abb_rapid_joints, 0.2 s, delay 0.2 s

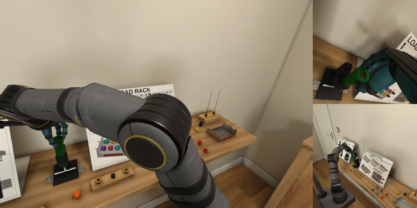R joints -58 22 -18 81 -30 66 78, 477 268 163, 1 0 -100, 89 -45 1, 27, tips 8 20 104, 18 59 105, 3 59 105. Torso joints 481. Base. Camera -19 202 516, 77 -46 -44, -48 -87 7
MoveAbsJ [-57.8,22.2,-18.3,81.1,-30.3,65.7,78.3], vmax, fine, tool0;
g_MoveTo 26.6;
Set_thumb [8.4,19.6,104.0];
Set_index [18.4,59.1,105.1];
Set_middle [3.3,58.5,104.7];
Set_torso [481.4];
Set_base [0.0,0.0,0.0];

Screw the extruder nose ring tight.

MoveAbsJ [-58.6,28.0,-19.9,73.0,-28.7,75.5,87.2], vmax, fine, tool0;
g_MoveTo 11.5;
Set_thumb [21.4,48.6,93.0];
Set_index [16.9,41.7,99.1];
Set_middle [4.0,51.3,101.6];
Set_base [0.1,-0.2,0.0];
